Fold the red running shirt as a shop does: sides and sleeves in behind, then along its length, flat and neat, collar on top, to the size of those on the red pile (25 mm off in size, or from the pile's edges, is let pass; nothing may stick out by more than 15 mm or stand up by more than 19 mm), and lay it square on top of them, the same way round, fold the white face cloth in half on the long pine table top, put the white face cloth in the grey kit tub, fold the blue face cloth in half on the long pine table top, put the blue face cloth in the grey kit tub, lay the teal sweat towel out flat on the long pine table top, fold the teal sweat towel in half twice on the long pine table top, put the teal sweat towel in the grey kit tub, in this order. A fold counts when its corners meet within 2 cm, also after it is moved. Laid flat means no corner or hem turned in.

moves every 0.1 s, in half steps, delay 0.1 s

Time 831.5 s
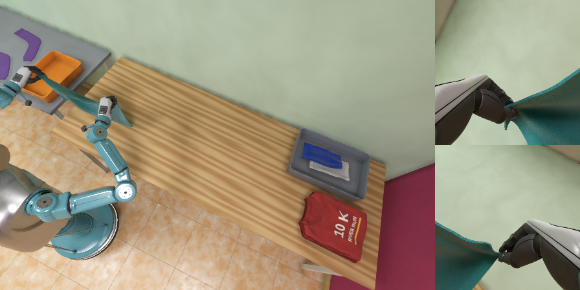C564 R389732417508567574508426567000t514538625i522552626m505544622e416757313 L289731455513565575470574440000t517465625i521450625m508450627e214758411

hold
hold
R499488498e494506509 L499488498e518514499
R498470497e482506516 L500470496e535520493
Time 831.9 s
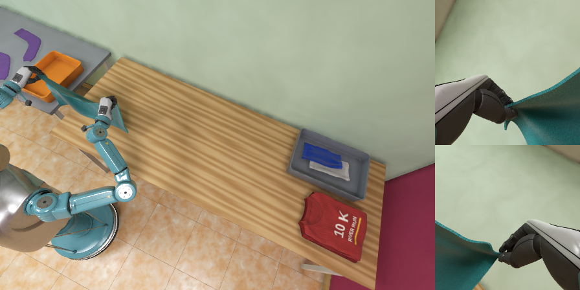C564 R389732417508567574508426567000t514538625i522552626m505544622e416757313 L289731455513565575470574440000t517465625i521450625m508450627e214758411

R498454497502500499500e475496517 L500456496502500499500e543512486
R501450497e473488517 L499450498e545504482
R501456502e474486516 L498456501e544500480
R502468503e475490513 L500468504e541502480
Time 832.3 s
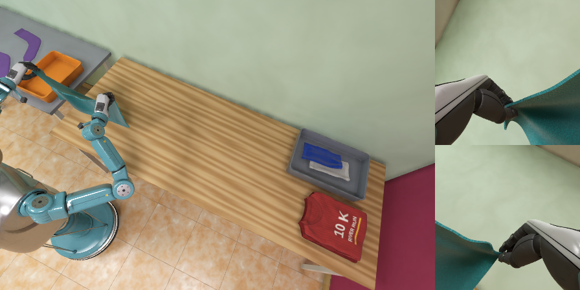C564 R389723416509567574508425566000t514538625i522552626m505544622e412756316 L289723454513565575470575441000t517465625i521450625m508450627e223760409

R502486503e478504513 L500486504498500501500e541516482
R502500503498500501500e486510511 L502500503e532518490
hold
hold
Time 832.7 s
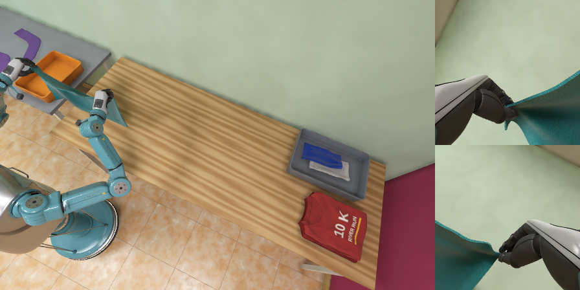C564 R390719417508567574508426567000t514538625i522552626m505544622e408756319 L289719455513566574470574440000t517465625i521450625m508450627e230763405

hold
hold
hold
hold
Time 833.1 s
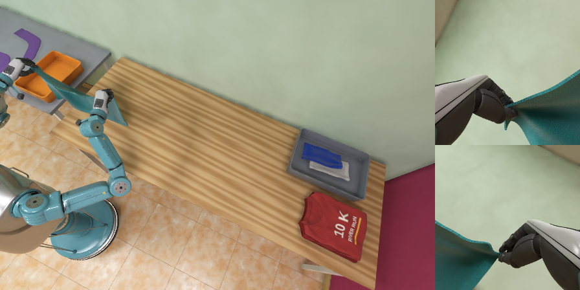C564 R390719417508567573508426567000t514538625i522552626m505544622e408756319 L289719455513566574470574440000t517465625i521450625m508450627e231763405

hold
hold
hold
hold
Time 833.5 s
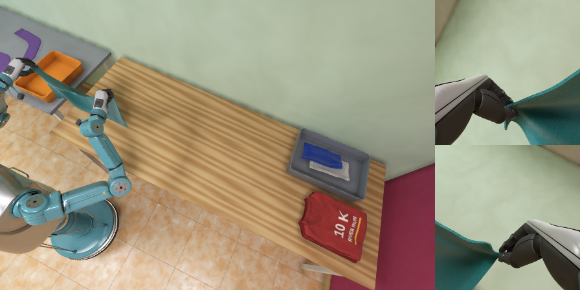C564 R390719417508567574508426567000t514538625i522552626m505544622e408756319 L289719455513566574470574440000t517465625i521450625m508450627e231763405

hold
hold
hold
hold
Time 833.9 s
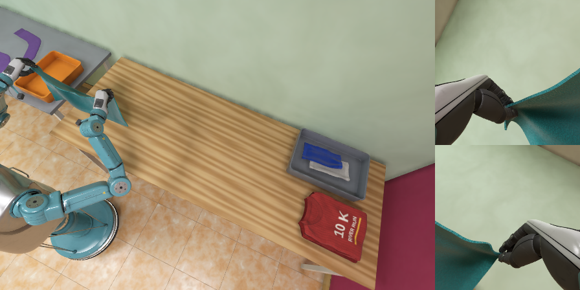C564 R390719417508567574508426567000t514538625i522552626m505544622e408756319 L289719455513566574470574440000t517465625i521450625m508450627e231763405

hold
hold
hold
hold
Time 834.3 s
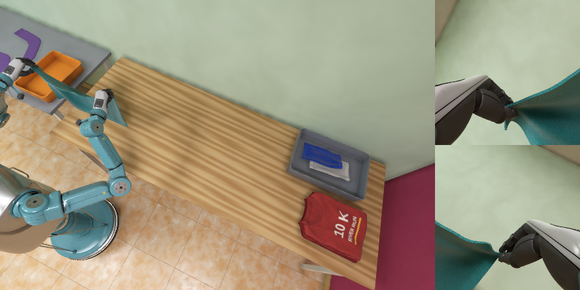C564 R390719417508567574508426567000t514538625i522552626m505544622e408756319 L289719455513566574470574440000t517465625i521450625m508450627e231763405

hold
hold
hold
hold
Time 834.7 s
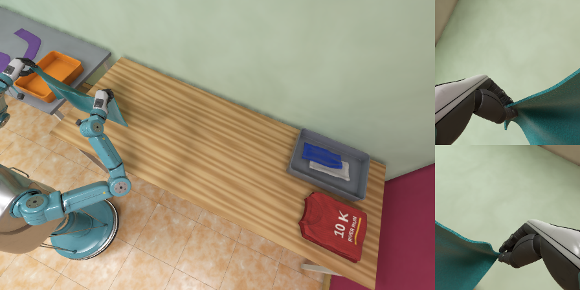C564 R390719417508567574508426567000t514538625i522552626m505544622e408756319 L289719455513566574470574440000t517465625i521450625m508450627e231763405

hold
hold
hold
hold
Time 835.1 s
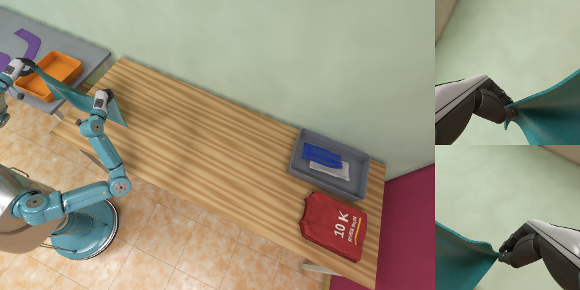C564 R390719417508567574508426567000t514538625i522552626m505544622e408756319 L289719455513566574470574440000t517465625i521450625m508450627e231763405

hold
hold
hold
hold
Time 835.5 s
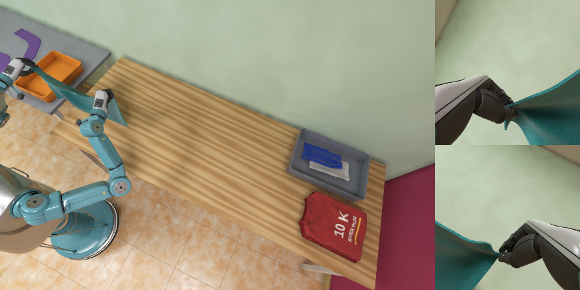C564 R390719417508567574508426567000t514538625i522552626m505544622e408756319 L289719455513566574470574440000t517465625i521450625m508450627e231763405

hold
hold
hold
hold
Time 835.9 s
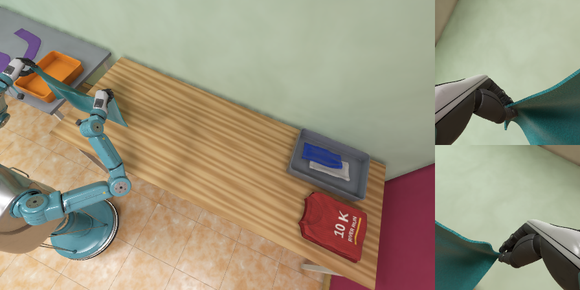C564 R390719417508567574508426567000t514538625i522552626m505544622e408756319 L289719455513566574470574440000t517465625i521450625m508450627e231763405

hold
hold
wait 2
R501500502 L502500503
R503502505 L504502507
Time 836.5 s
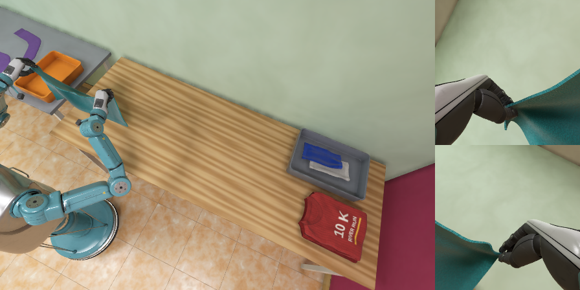C564 R390719417508567574508426567000t514538625i522552626m505544622e408756319 L289719455513566574470574440000t517465625i521450625m508450627e231763405

R509506511500502500500 L510506513
R515510517 L513510518
R519512524502502499500 L518512526502502499500
R522514529502504499500 L524514532
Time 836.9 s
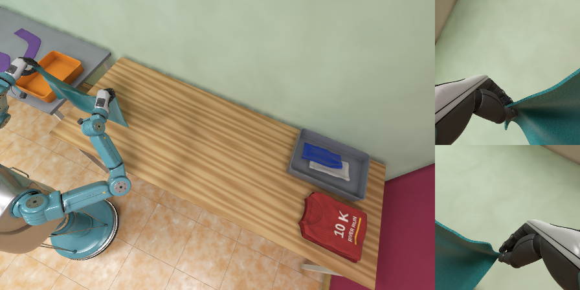C564 R391720419509567573509426567000t514538625i522552626m505544622e407756320 L291720458513566574470574440000t517465625i521450625m508450627e232763405

R526516531502504499500 L527516537501502497500
R528518535502504499500 L529518541501504497500
R529518536502504499500 L530518542
R529518536502504499500 L530518542502502499500
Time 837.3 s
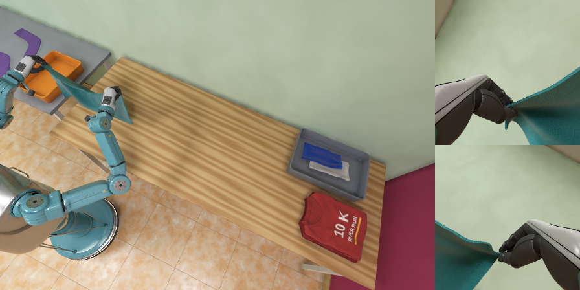C564 R397724426511566574510425566000t514538625i522552626m505544622e406758322 L296723465515565574470575441000t517465625i521450625m508450627e234765405

R531516535502504499500 L530518542502502499500
R529518536502504499500 L529518541502504499500
R529518536502504499500 L529518541
R529516536502504499500 L529518541502504499500
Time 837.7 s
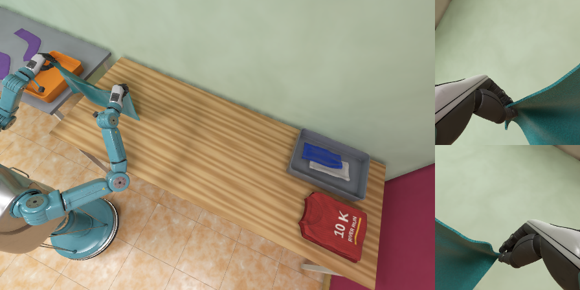C564 R403728433513566574511425565000t514538625i522552626m505544622e403758325 L303727474517565574469575442000t517465625i521450625m508450627e238765404

R531516535503504501500 L530518542
R528518535503504501500 L530518542501502497500
R529518536500504500500 L530518542501502497500
R529518536502504499500 L531518540501504497500
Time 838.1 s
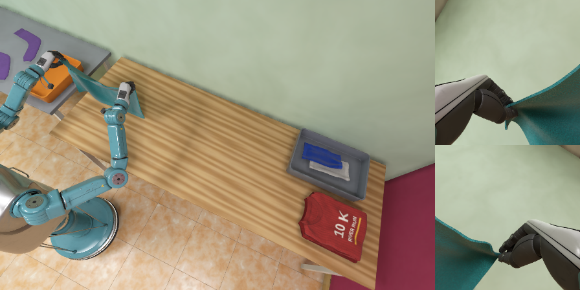C564 R409731441515565575513424563000t514538625i522552626m505544622e401758329 L309731484519564574469576443000t517465625i521450625m508450627e243763404

R527516533502504499500 L527516537
R525516529502504499500 L525516534502502499500
R522510524 L520512530502502499500
R516508518500502500500 L516510523502502499500
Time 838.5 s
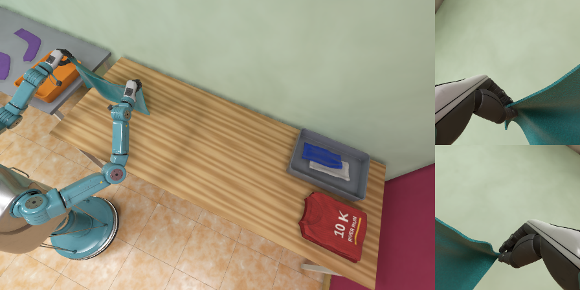C564 R415735448518564574515423563000t514538625i522552626m505544622e398756333 L315735492521564574468576444000t517465625i521450625m508450627e248761405

R510506513500502500500 L509506515
R505504509 L507502508
L502500503
L501500502
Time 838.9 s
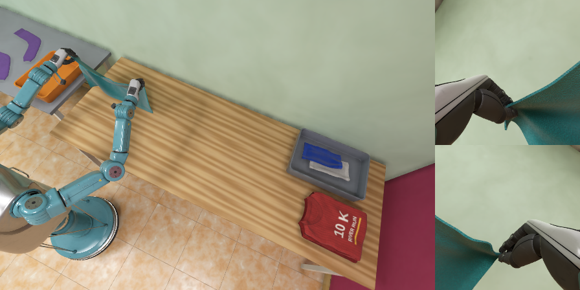C564 R418737451518564574515423562000t514538625i522552626m505544622e397754335 L318736495522563574468577444000t517465625i521450625m508450627e250759405

R500500500
hold
hold
hold
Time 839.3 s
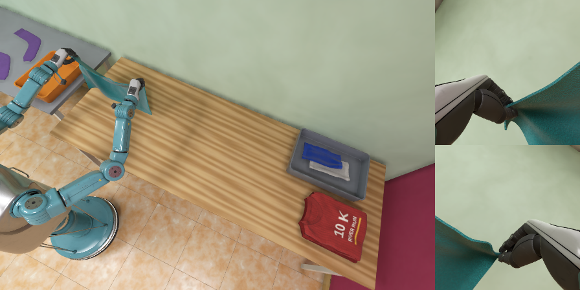C564 R418737451518564574515423562000t514538625i522552626m505544622e397754335 L318736496522563574468577444000t517465625i521450625m508450627e251759405

hold
hold
R500502500 L499502498
R499506498 L499506498
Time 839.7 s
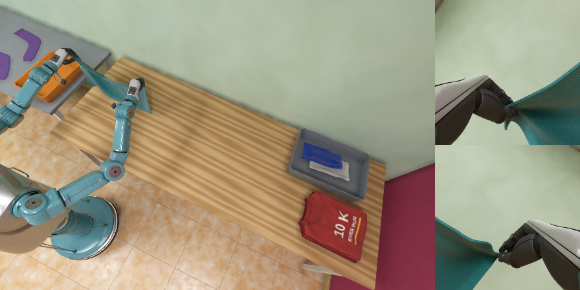C564 R418737451518564574515423562000t514538625i522552626m505544622e397754335 L318736496522563574468577444000t517465625i521450625m508450627e251759405

R499508498 L499508498
R501510497 L499510498
R501514497 L499514498e491504501
R500518496 L498518497498500501500
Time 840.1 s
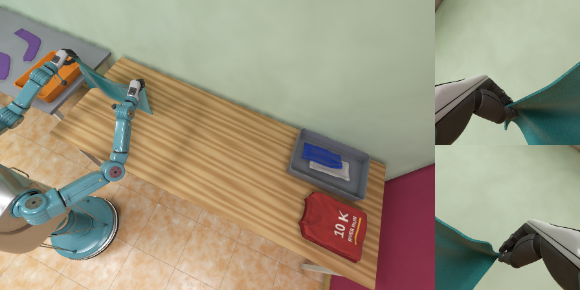C564 R417738451518564574515423562000t514538625i522552626m505544622e397755335 L318738495522563574468577444000t517465625i521450625m508450627e250760404

R497520495498500501500 L497520495
R497524490 L495524491
R495528489497500499500 L494528490
R493532485 L493532485498500501500
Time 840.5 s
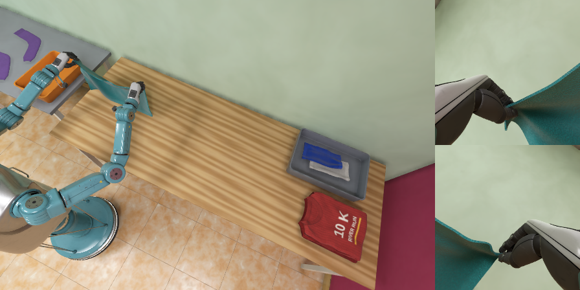C564 R417741450518565574516424563000t514538625i522552626m505544622e397758333 L318742494522564574468576444000t517465625i521450625m508450627e248763404

R492536484498500501500 L491536482
R492540479498500501500 L490540480498500501500
R488544477498500501500 L488544477498500501500
R488546472496500500500 L486546473497500502500
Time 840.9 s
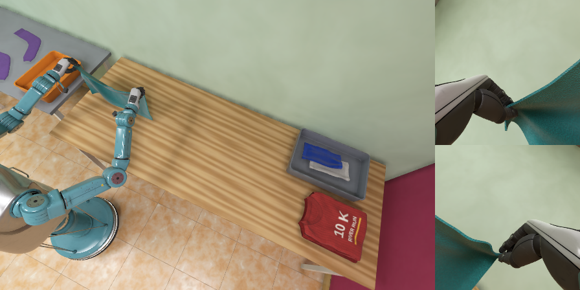C564 R415750446518566573516425564000t514538625i522552626m505544622e397764329 L316750490521565573467575443000t517465625i521450625m508450627e245769401

R486548469 L482548471497500502500
R483550464496500500500 L481550465496500500500
R481554458494500501500 L480554459494500501500
R477554451e504538449 L475554452495500503500
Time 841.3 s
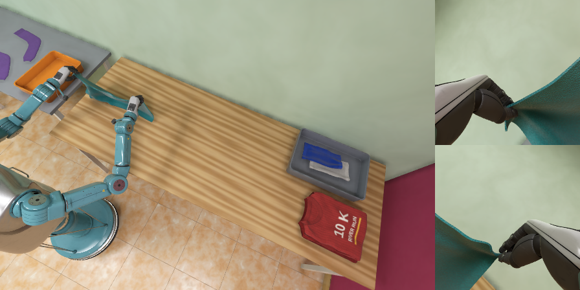C564 R412760440518568571516426566000t514538625i522552626m505544622e397772322 L312760484521567572467574441000t517465625i521450625m508450627e240777397

R475556447495500503500 L473554448496500505500
R476556445494500501500 L473554448495500503500
R477552446494500501500 L475554447e459534467
R476550449494498501500 L473552448497500502500
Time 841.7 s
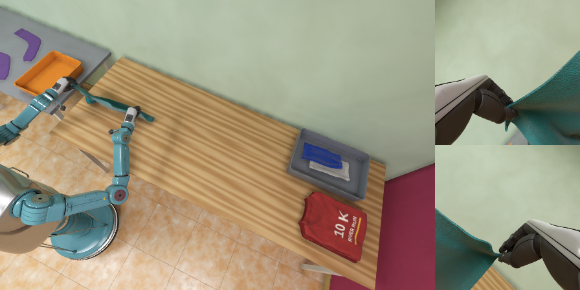C564 R408772429517571569517429568000t514538625i522552626m505544622e398781311 L307772473519569569465571439000t517465625i521450625m508450627e232786391

R477548451496496500500 L474548450495502503500
R476548449496494500500 L474546450495504503500
R478546448494494501500 L474546450495504503500
R478544448494496501500 L473544451495502503500
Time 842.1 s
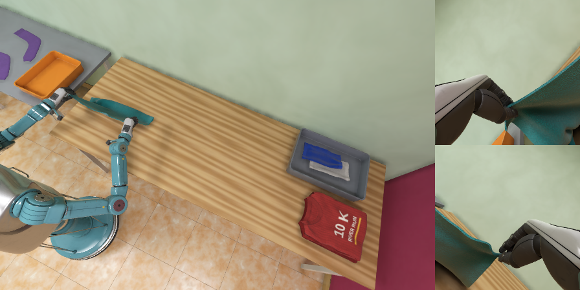C564 R402782418515573567516432571000t514538625i522552626m505544622e397786299 L302782462519572567463569437000t517465625i521450625m508450627e223792383

R476542449494496501500 L474542450495502503500
R476542449495494503500 L474542450495502503500
R479540450496494500500 L475540452495504503500
R478538452494494501500 L475538455495504503500
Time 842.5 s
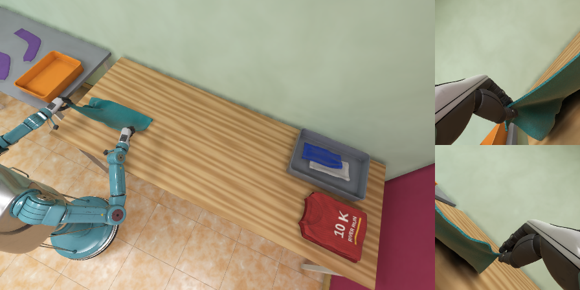C564 R398791407512576564514435574000t514538625i522552626m505544622e396788288 L296791452519574564460565436000t517465625i521450625m508450627e215797375

R478536452494496501500 L476536453495502503500e460504468
R478536452494496501500 L476536453495502503500e462502469
R480536451493494500500 L476534453496502505500
R480532456494494501500 L476532456494504506500
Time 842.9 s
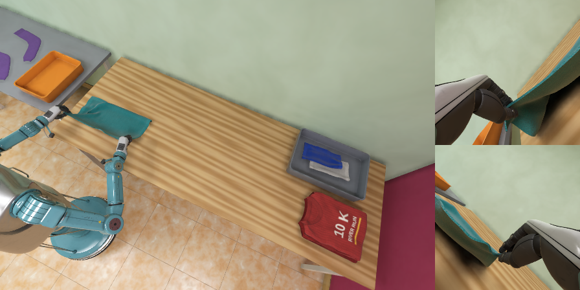C564 R393799396509578561512438577000t514538625i522552626m505544622e395789277 L291799442519577561458562434000t517465625i521450625m508450627e207798368

R481530458494494501500 L477530458493504504500
R482528459494496501500 L478528460495502503500
R483524461493496500500 L482526462495502503500
R483522464493496500500 L484522465495502503500
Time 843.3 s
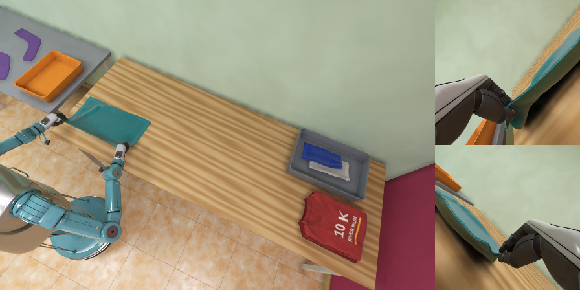C564 R389805388507581559509441580000t514538625i522552626m505544622e395787268 L287805433518580558454559433000t517465625i521450625m508450627e200798361

R485522467494494501500 L483520468495504503500
R487520471494496501500 L484520470495502503500
R488516472496496500500 L486516473495502503500
R488514477496496500500 L488514477496502505500
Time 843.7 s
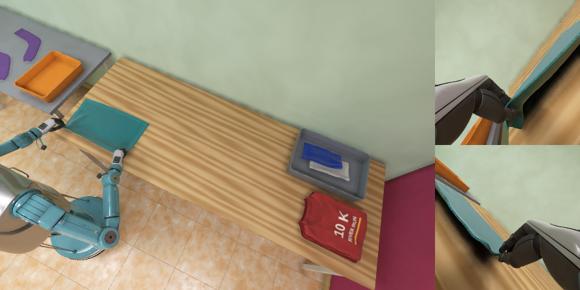C564 R385810380504584555506445583000t514538625i522551626m505544622e394785262 L282810425517582554452555432000t517465625i521450625m508451627e195797356

R490512480496496500500 L490512480498502504500
R492510484496498500500 L492510484497502502500e484492496
R495508484496498500500 L492508486
R495506489 L493506488498502501500
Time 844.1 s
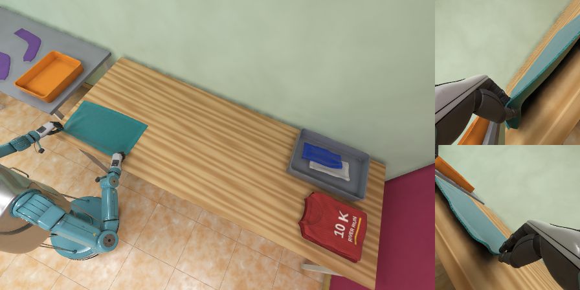C564 R383813375503585552505448585000t514538625i522551626m505544622e394783258 L280813421516584552450552431000t517465625i521451625m508451627e192796353

R497504490497498499500 L495504489498502501500
R496502493 L498502492
R497502495497498499500 L497502495498500501500
R498502497 L498502497
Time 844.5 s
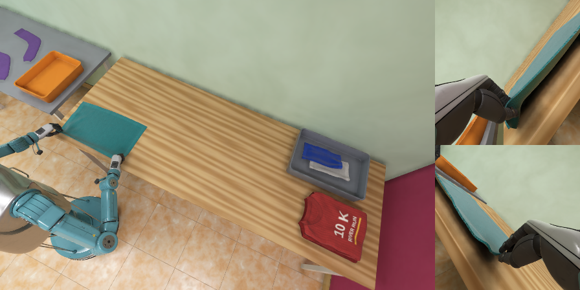C564 R382814373502586551503449586000t514538625i522551626m505544622e395781257 L279814418516585551448551431000t517465625i521451625m508451627e190795352

hold
R499500498
hold
hold
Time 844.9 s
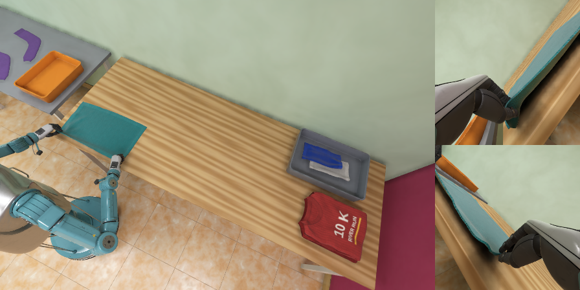C564 R382814372502587550503450586000t514538625i522551626m505544622e395781256 L279814418516585550448551431000t517465625i521451625m508451627e190795352

hold
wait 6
Rt504530486
Rt503523490i498485493m500502500 Lt501476490i499513494m497508495
Rt501499499i500508501m499521505 Lt499500498i500491501m497490499
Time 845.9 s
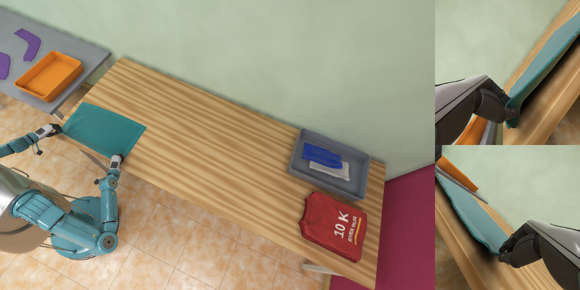C564 R382814372502587550503450586000t514538625i522551626m505544622e395781256 L279814418516585550448551431000t517465625i521451625m508451627e190795352

Rt500476500i500530500m500541505 Lt498522500i499469501m498469500
Rt501470500i499533499m499532502 Lt498529500i497465500m498467501
Rt500471500i498526498m499516499 Lt499526500m498479499
Rt500486499m499508498 Li499488498m499488498
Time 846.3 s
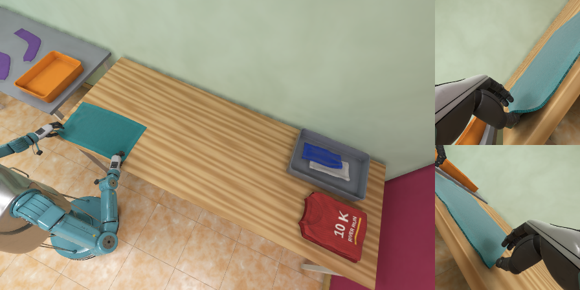C564 R382814372502587550503450586041t515520625i522575627m505578627e395781256 L279814418516585550448551431040t516481625i522426627m505425627e190795352

Rt500495500m500506499 Lt500504499
hold
Li500499500
hold
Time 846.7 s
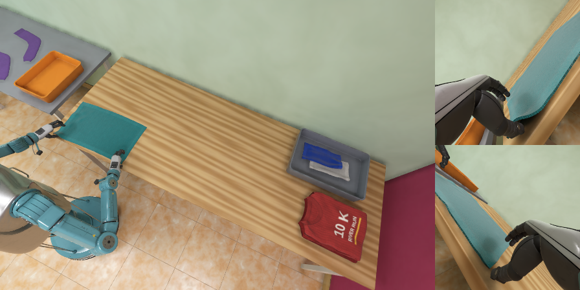C564 R382814372502587550503450587065t515507625i521587625m504587625e395781256 L279814418516585550448551431064t515493624i521413625m504413625e190795352

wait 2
L499500498
R501500497
L498500497498502501500
R500500496 L498500497497502499500
R499500494498500501500 L495500496497502499500
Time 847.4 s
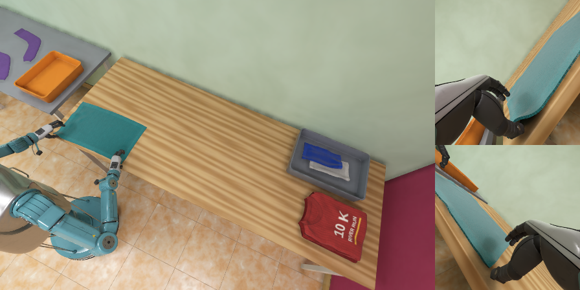C564 R382814372502587550503450586065t515507625i521587625m504587625e395781256 L279814417516585550448550431064t515493624i521413625m504413625e189794352

R497500490 L496500493496502498500
R497500490497500499500 L495500491495502499500
R495500489497500499500 L494500490495502499500
R495500489496500500500 L492500491495502499500
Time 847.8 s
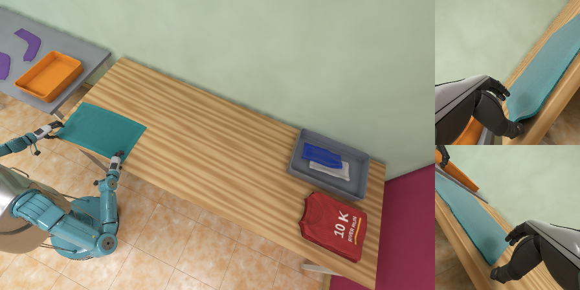C564 R381814370502587549503451587065t515507625i521587625m504587625e395780255 L278814416518586547447549430064t515493624i521413625m504413625e188793352

R495500489 L492500491493502497500
R495500491496500500500 L493498492493504497500
R491498494493500500500 L491498494491504501500
R490498495491500501500 L490498495489502502500
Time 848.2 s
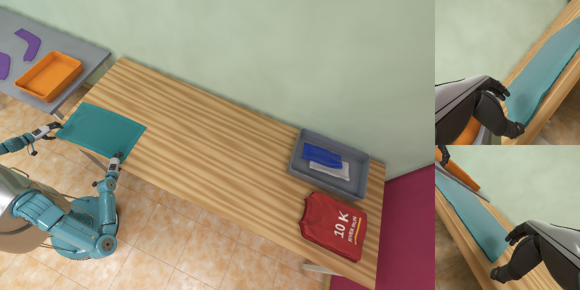C564 R381814368502588547503453588065t515507625i521587625m504587625e396778254 L276814414520588543447547429064t515493624i521413625m504413625e184790353

R490498495491500501500e517486508 L490496495489502502500
R491496496491500501500e516486511 L490496495491502501500
R491494496491500501500e513492511 L491494496491502501500
R490494499490498499500e512494516 L492494498488502503500
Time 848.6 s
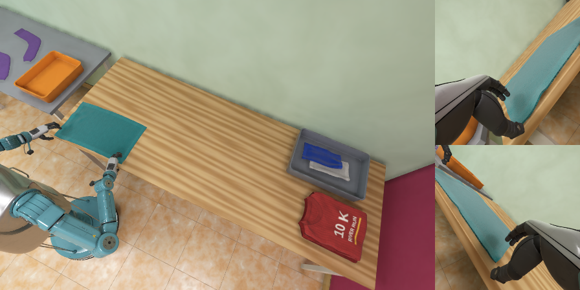C564 R378814367502591541503459591065t515507625i521587625m504587625e398776255 L274814413520591536445541427064t515493624i521413625m504413625e181786355

R489492502488498500500 L492492502487502506500
R489488505487498501500 L493488504487502506500
R486486504485498502500 L492486502487504506500
R484484505486496499500 L492484502487504506500
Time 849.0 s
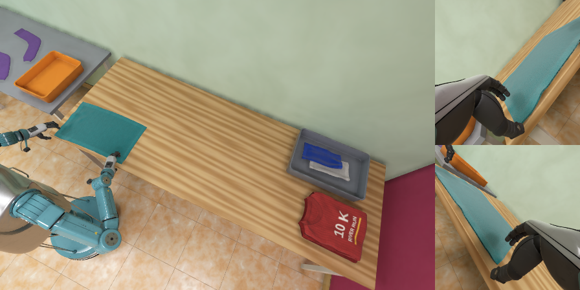C564 R376812366501594533503467594065t515507625i521587625m504587625e401775259 L273812412518594528443533425064t515493624i521413625m504413625e180782360

R485482507487496498500 L492484502490502506500
R487484506488498500500 L495484503491502505500
R489486505491498501500 L497486502493502504500
R490492503 L497490502495500503500
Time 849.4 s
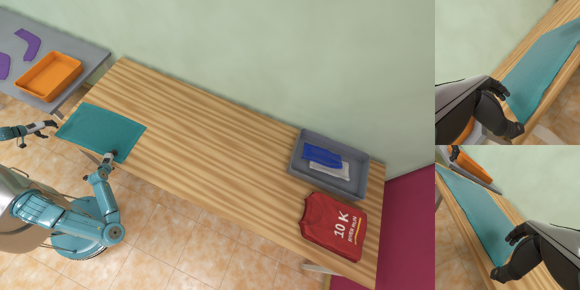C564 R373809367501597525501475597065t515507625i521587625m504587625e404775266 L271809412514597521441525424064t515493624i521413625m504413625e179778366

R495494503498500501500 L498496501497500502500
R497498502498500501500
L500500500
R501500502
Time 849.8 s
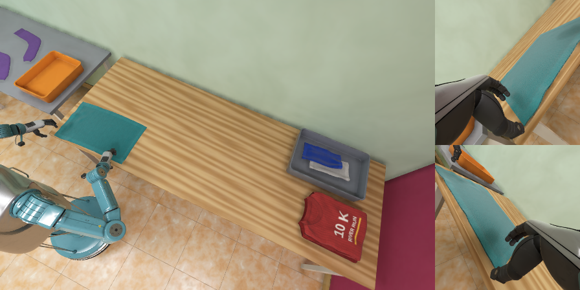C564 R372807368500598521500479598065t515507625i521587625m504587625e404776269 L271808413513598517440521423064t515493624i521413625m504413625e179777368

hold
hold
R503502501 L500502500498502501500
R506506499 L499506498498504501500
R512514497497500499500 L499514494498506501500
